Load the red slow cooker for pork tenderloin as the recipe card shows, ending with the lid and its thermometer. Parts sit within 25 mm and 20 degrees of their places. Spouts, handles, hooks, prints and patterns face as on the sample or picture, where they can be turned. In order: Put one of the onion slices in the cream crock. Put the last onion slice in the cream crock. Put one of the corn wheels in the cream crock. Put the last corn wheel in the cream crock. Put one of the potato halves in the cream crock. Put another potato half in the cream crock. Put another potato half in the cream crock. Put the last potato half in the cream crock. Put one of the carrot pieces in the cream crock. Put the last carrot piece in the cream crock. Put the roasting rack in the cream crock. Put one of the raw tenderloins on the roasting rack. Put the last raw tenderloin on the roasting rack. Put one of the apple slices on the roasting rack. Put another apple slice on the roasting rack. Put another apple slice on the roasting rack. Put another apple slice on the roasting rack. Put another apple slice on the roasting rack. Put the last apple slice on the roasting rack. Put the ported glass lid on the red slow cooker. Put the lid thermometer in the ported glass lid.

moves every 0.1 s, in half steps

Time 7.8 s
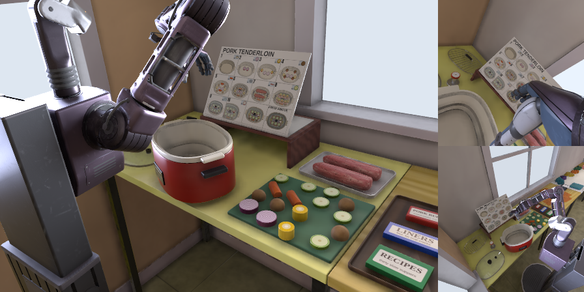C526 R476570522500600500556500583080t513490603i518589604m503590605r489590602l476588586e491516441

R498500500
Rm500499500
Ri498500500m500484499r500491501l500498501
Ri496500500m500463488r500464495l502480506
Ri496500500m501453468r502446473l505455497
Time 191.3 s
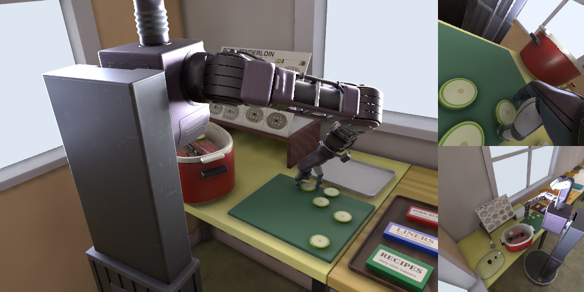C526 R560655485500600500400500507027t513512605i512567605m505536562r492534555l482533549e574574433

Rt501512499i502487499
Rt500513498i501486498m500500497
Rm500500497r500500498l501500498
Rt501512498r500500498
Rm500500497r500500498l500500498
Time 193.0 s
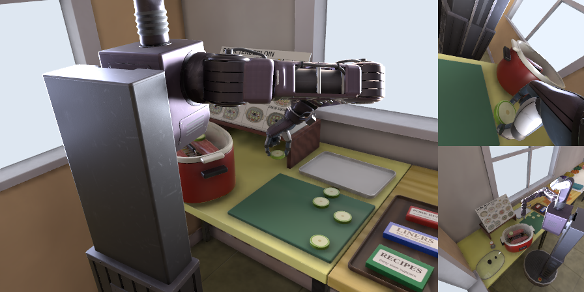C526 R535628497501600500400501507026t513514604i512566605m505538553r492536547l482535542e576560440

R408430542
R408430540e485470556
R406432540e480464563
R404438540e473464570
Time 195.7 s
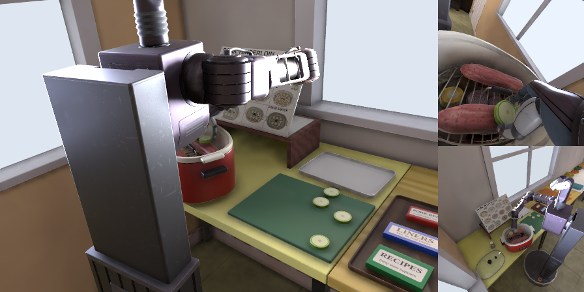C526 R479624521500600500400500507025t512514604i512566605m505538553r492536547l482535542e550559481

R500526500t500509499i501490499
R498516498t500503500i500497500
Rt500499500i500501500
Rt500497500i500503500
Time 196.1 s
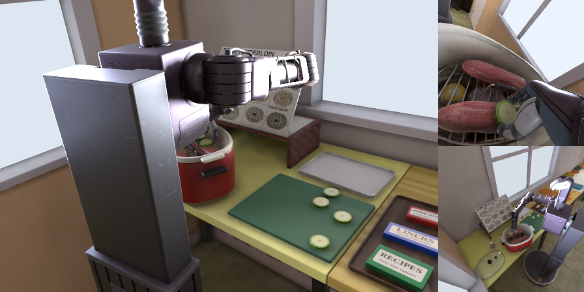C526 R479626521500600500400500507028t512512604i512568605m505538553r492536547l482535542e550562481

R498500500t500495500i500505500
Rt500491500i500508500m500499504r500500503l500499503
Rt500493500i500506500m500499506r500499503
Ri501503500m500499506r500498506l501498505
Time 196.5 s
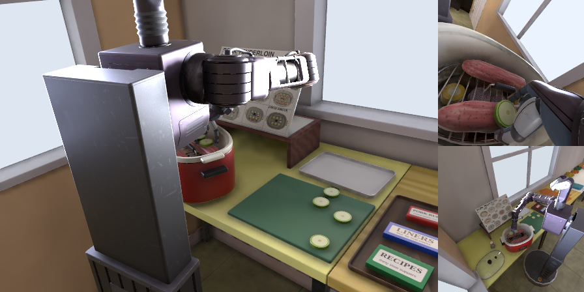C526 R479627521500600500400500507039t512504605i512575605m505536558r492535550l482534545e550562481

Rt501499500m500500505r500500503l500499502
Rr500500503l501498503
Rm500500502
Rr500499503
Rm500500501r500500502l500500501
hold
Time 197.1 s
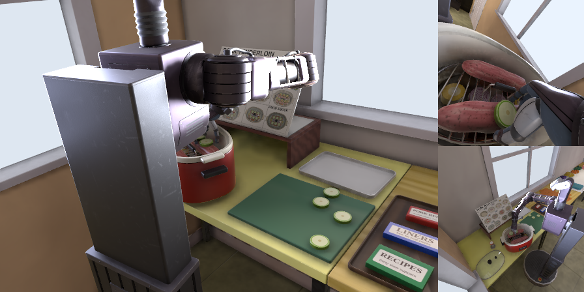C526 R479626521500600500400500507039t513504605i513575606m505536562r492534555l482532549e550562481

R500488498r500500501
R501468496l500501501
R511446489502502500500e523458487
R523432475504504500500e537446473
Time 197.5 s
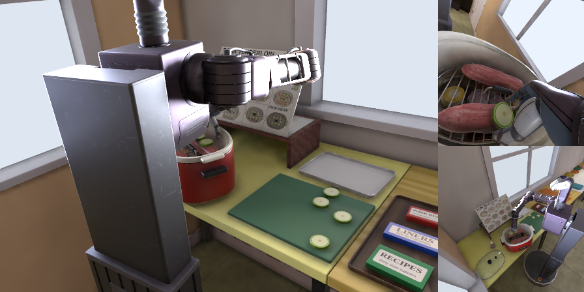C526 R480621520500600500400500507039t513504605i513575606m505536562r492534556l482533550e552558480

R543432460506506499500e551444455
R563444444506508499500e568452431
R583462435508510499500e575468408
R594478434508510499500
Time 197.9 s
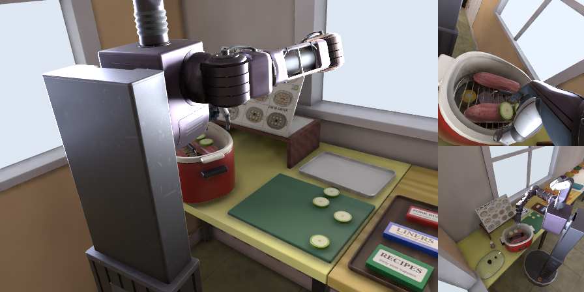C526 R492610511501600505401500513039t513504605i513575606m505536562r492534556l482533550e564548467

R601496441506510499500
R606508448504510498500e554506386
R607518454504508498500e542508388
R606526458506506497500e531514393
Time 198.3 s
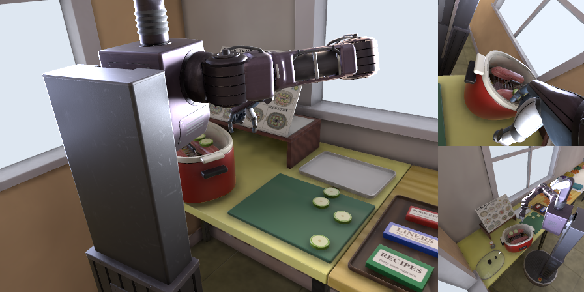C526 R513611500502600510402500519039t513504605i513575606m505536562r492534556l482533550e575549445

R606534458506506499500e523518394
R603540457504506498500
R601542457504508498500
R601546457504508498500
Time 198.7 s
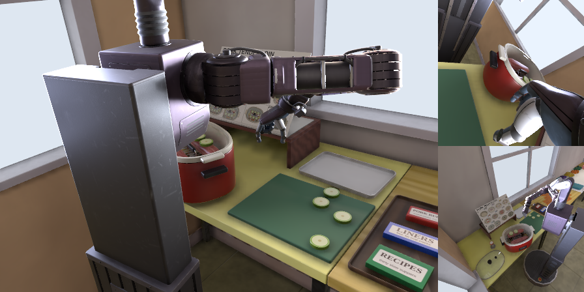C526 R534618492503599513403500524039t513504605i513575606m505536562r492534556l482533550e578553426

R599548457504506498500
R599550457506506497500
R597552456506506497500
R597552456506506497500e496508464
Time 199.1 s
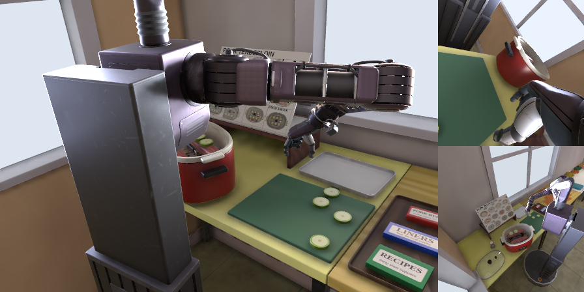C526 R554628484504599517404499528039t513504605i513575606m505536562r492534556l482533550e578557413

R593556458504506498500e495512474
R588558463504506498500e497514488
R571556469504504498500e495522495
R548544480e499518504
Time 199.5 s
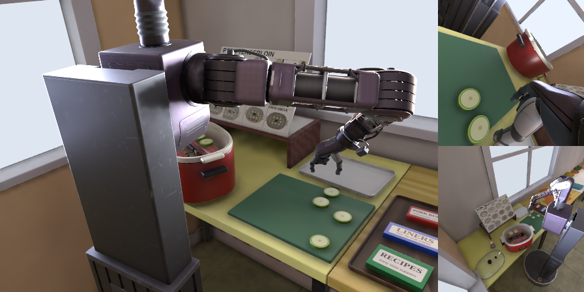C526 R571639476506598519405499532039t513504605i513575606m505536562r492534556l482533550e577560410

R523530489502502498500
R509518495
hold
R500502500
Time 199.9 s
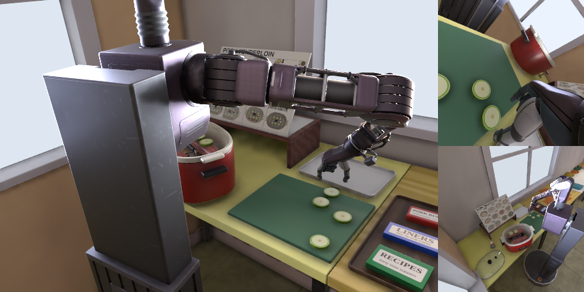C526 R575643474506598520405500532039t513504605i513575606m505536562r492534556l482533550e577562411

hold
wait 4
R496498502
hold
hold
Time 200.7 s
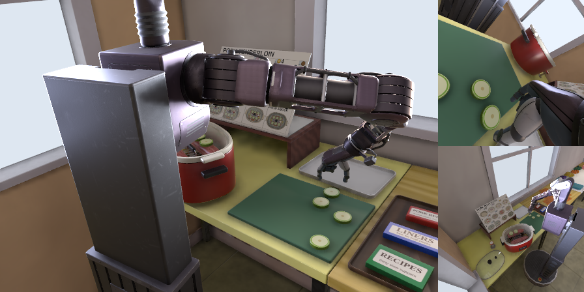C526 R575643475507598520405500532039t513504605i513575606m505536562r492534556l482533550e577562411

hold
R498518500
R498536500
R498546500
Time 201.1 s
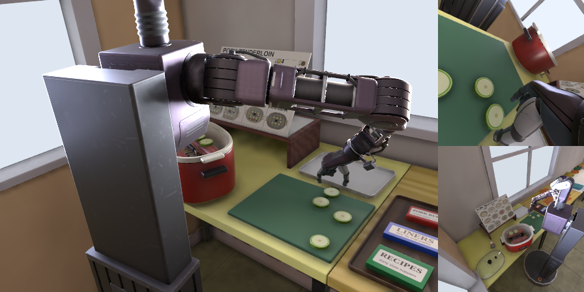C526 R575648475507598520405500532039t513504605i513575606m505536562r492534556l482533550e577564412

R498542502t500503500i500497500
R498536502t500504500i500496500r500500499
R498530500t500503500i500498500r499500500
R498518498t500504500i500496500r500500499
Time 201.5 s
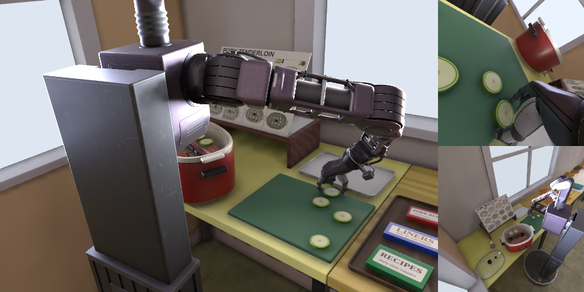C526 R575655475506598520405500532035t513507605i513572606m505536562r492534555l482533550e576568415

R498508498t500499500i500501500r499500500
R498500500t500499500i500501500
Rt500504500i500496500
Ri500496500
Rr501500500
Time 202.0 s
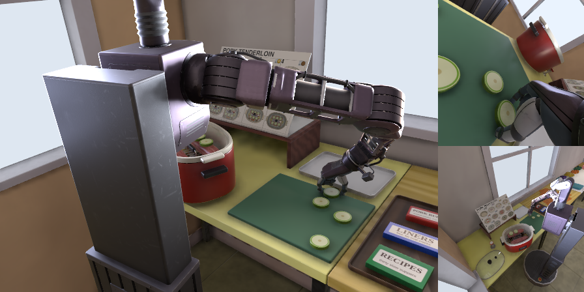C526 R575655475507598520405500532031t513509605i513569606m505536562r491534555l482533550e576569416

Rt500504500i500496500
Rt500504500i500495500
Rt500504500
Rt500502500i500498500
Rt501507499i501494499m500500499r500500499l500500499
Rt501512498i501489498m500500497r500500497l500500498
Ri501489498l501500498
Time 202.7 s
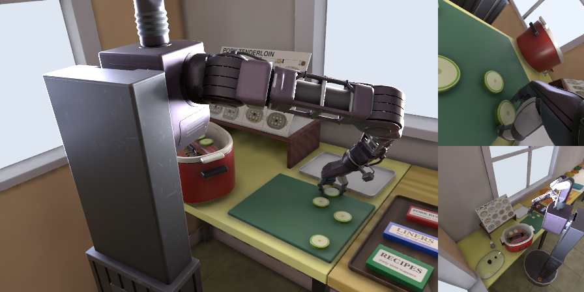C526 R575655475507598520405500532026t513512604i513566605m505537560r492534553l482533549e576569416

Rt501513498i501487498m500500497l501500498
Rt501513498m500500497r500500498l501500498
Rr500500498l500500498
Rm500500497r499500498l500500498
hold
Rm500500498r500500498l500500498
R492488503t500509499i501492499m500500498r500501498
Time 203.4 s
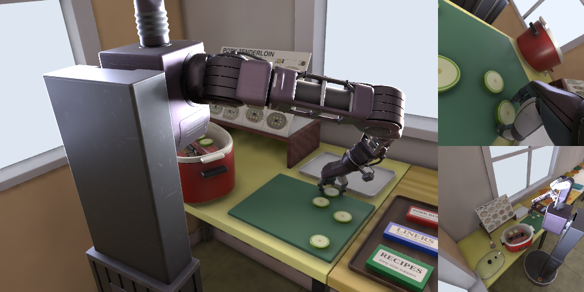C526 R575655475507598520405500532025t513513604i512565605m505537555r492534550l482533545e576569416

R485468506t500505500i501495500m500501499l500501499
R466446514t500506500i501494500
R440434524t501508499i501493499r500501500e506460485
R417432533t501509499i501491499
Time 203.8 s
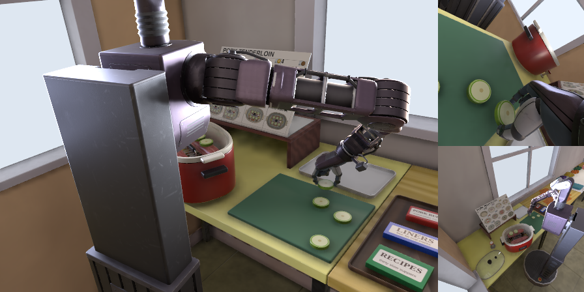C526 R569647477507598520405500532027t512512604i513566605m505537554r492535549l482534544e577564413

R402436539t501511499i501490499m500500499r500501499l500501499
R398442539t501512498i501488498
R396442541t501513498i501487498
R398440541r500501499e506474533
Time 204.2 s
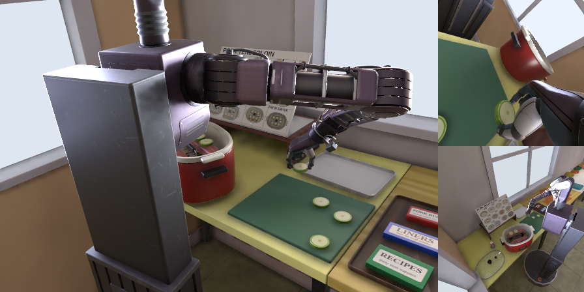C526 R550635485507598520405500532026t513513604i513565605m505537553r492536548l482535543e578559415

R398438541t500508499i500491499
R400438539t500505500i500494500
R400436539m500500501r500499501l500499501
R402434539m500500502r500499502
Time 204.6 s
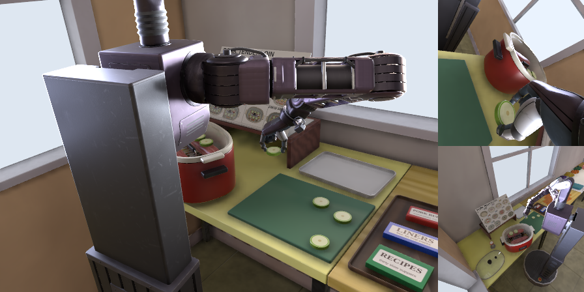C526 R531623493507598520405500532027t513512605i513566606m505537553r492536547l482535543e578553425

R402434541l501499502e494464579
R398442539e485466591
R392452540
R388468538
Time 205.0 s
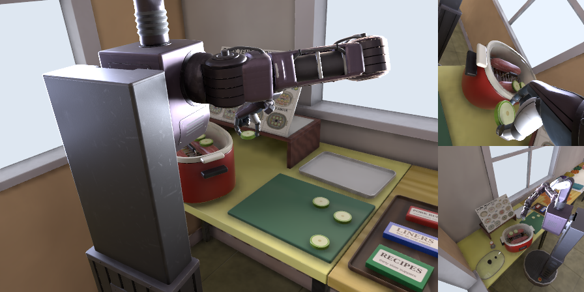C526 R512611500507598520405500532027t512512605i513566606m505537555r492535549l482534545e576547442

R384488537
R389514530t501507499i501494499m500500501
R404538524500502500500t501509499i501492499
R432548517t501510499i501491499m500500499l500501499
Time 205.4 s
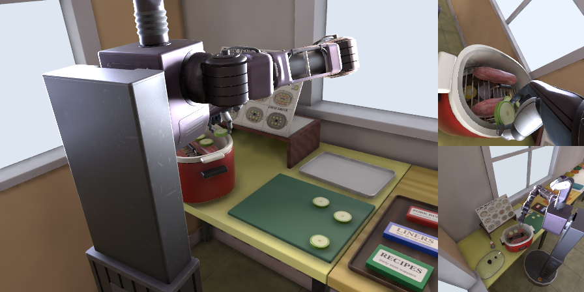C526 R491613507507598520405500532027t513512605i513566606m505537556r492535549l482534545e567552463

R461546509t500511498i500490498m500500498r500500499
R484534504t501512498i501488498r500501498
R494522501t500508499i500492499l500500499
R496510500t500505500i501494500r499500500
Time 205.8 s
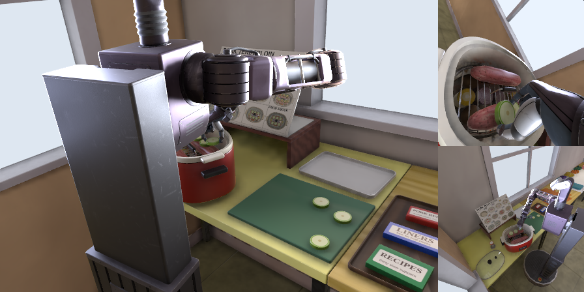C526 R486620508507598520406500533026t513513604i512565605m505537554r492536548l482535544e563559467

Rm500500501l500500501
Ri501494499r500499502
R498500498m500500502
hold
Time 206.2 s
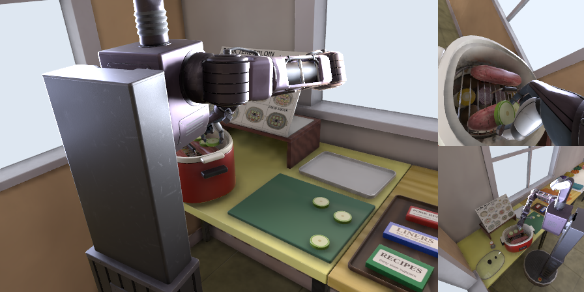C526 R486620508507598520406500533027t513512605i513565605m505537555r492535549l482535545e563560467

R498502498t500508499i500494499
R498514500t500510499i500492499m500500499r500500499
R498524500t501511499i501491499l500500499
R498530500t501512499i501489499m500500498r500501498
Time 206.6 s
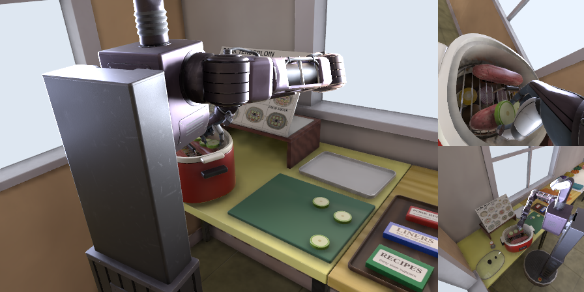C526 R486623508507598520405500533026t512512605i512565605m505537555r492535549l482535545e563562467

R498524500t501509499i501492499
R498516498t500503500i500497500m500500501r500500501
Rt500498500i500501500l500500501
Rt500496500i500503500m500500501
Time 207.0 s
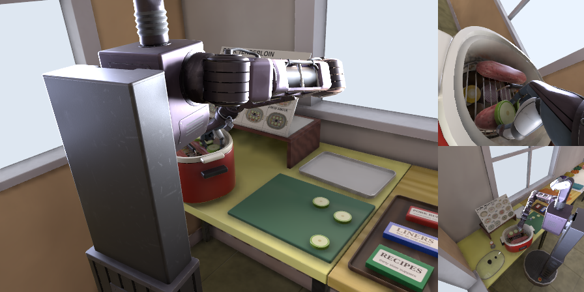C526 R486626508507598520405500533027t513512605i512566605m505537555r492536549l482535544e563564466

Rt500494500i500505500
Rt500492500i500508500m500499503r500500502l500500501
Rt500495500i500506500m500500505l500500501
Rm500500505l501498503
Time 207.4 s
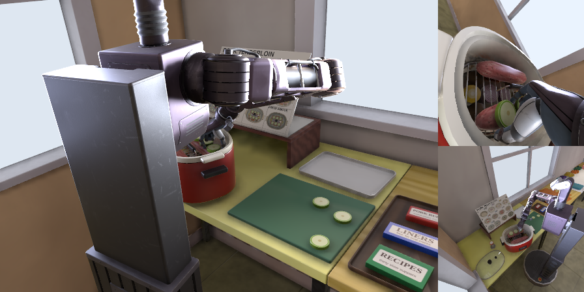C526 R486626508507598520405500533038t512504605i512574605m505537558r492535551l481535545e563564466

Rm500500504r500500502
Rl500500502
Rl500500501
Rr500500502l500500501
Rl500500501
Rl500500501
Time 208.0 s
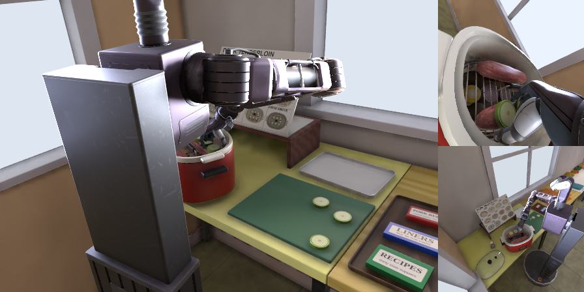C526 R486626508507598520406500533039t512504605i512575605m505537562r492535554l482533549e563564466

R498488500r500499501
R498468498498500500500
R501448496494500501500l501500501
R507438489488504503500r500499501
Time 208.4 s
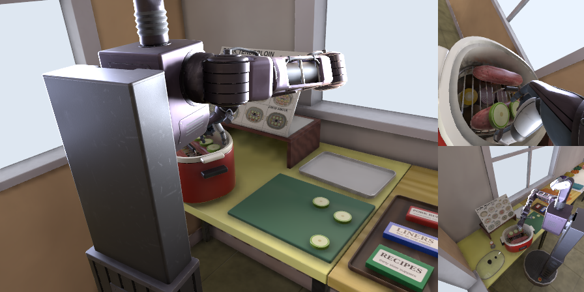C526 R486620507506598517406500533039t512504605i512575605m505537562r492534555l482533550e564560466

R519440477481506506500
R538450463471510512500
R560464450466512514500e542452434
R583476441466512514500
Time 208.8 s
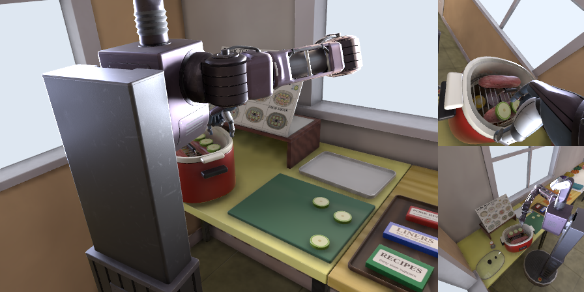C526 R495611499499600499408500539039t512504605i512575605m505537562r492534556l482533550e569550459

R597492437471508512500
R603506437477506509500
R603520439483504508500
R604534443489504505500
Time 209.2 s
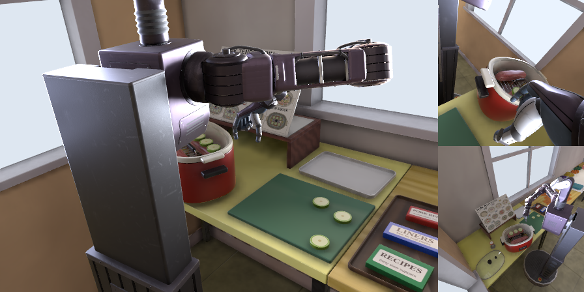C526 R515612487492599485410499544039t512504605i512575605m505537562r492534556l482533550e577550437

R604544447492502503500
R602550449494502501500
R599552451e499512432
R599556453e497512444
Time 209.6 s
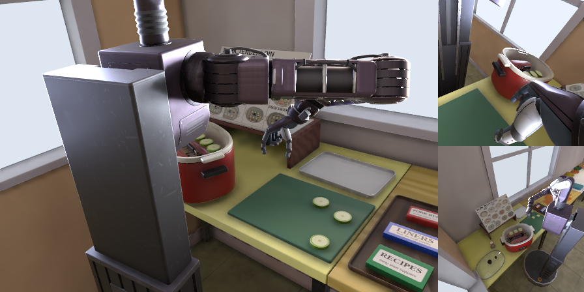C526 R536622477490598482411499545039t512504605i512575605m505537562r492534556l482533550e578555419

R599558455e496510454
R597560454
R593564454
R588566459
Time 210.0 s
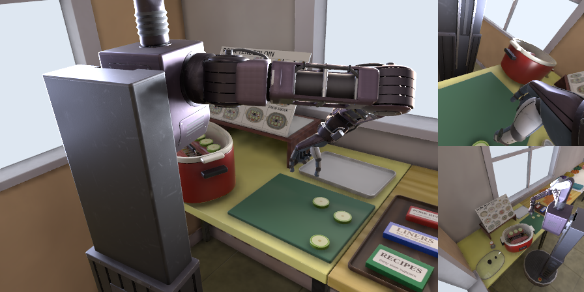C526 R555634468490598482411499545039t512504605i512575605m505537562r492534556l482533550e578557412

R572560467
R548548478
R525532489
R509520495
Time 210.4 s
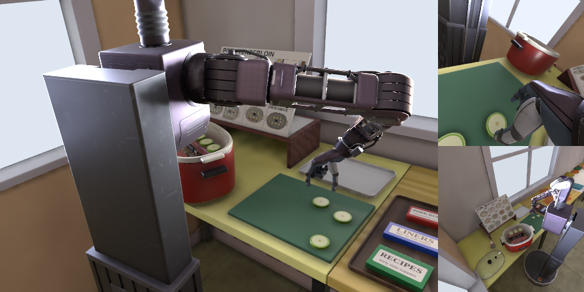C526 R564643463491598482411500545039t512504605i512575605m505537562r492534556l482533550e577561412

R504508500
R500502500
R498500500498500500500
hold
